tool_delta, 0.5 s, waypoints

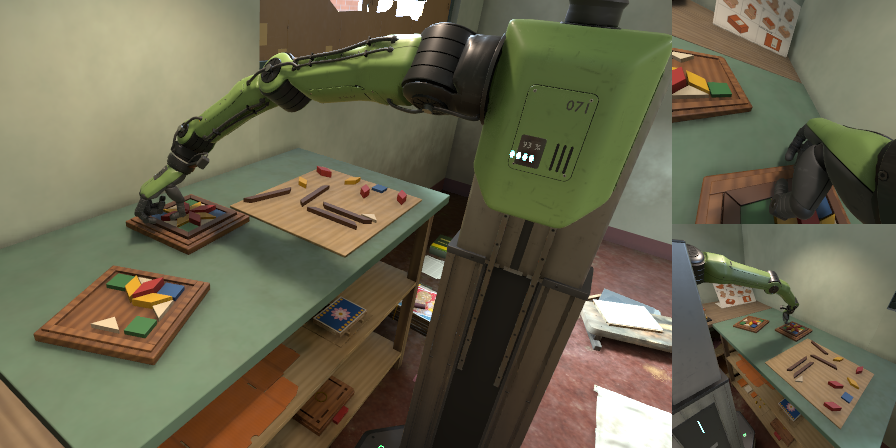R -371 523 926, 8 100 -4, -91 6 -40, 17, tips 17 24 107, 17 69 108, 6 43 74, -10 40 66. Base. Camera 572, 4 47 88, 100 -9 0

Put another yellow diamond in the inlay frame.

R497497500500500500501t500500500i500500500r500500500 B500500392
